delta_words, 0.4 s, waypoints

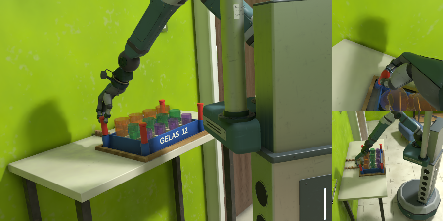R -250 299 1256, -18 95 -27, -58 12 81, 16, tips 16 32 124, 21 64 125, 4 61 126. Base. Camera 411, -2 22 98, 100 8 0

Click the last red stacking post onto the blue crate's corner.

R near 1 tipaway 0 open 4t500497500i500503500m500504500 B500500500
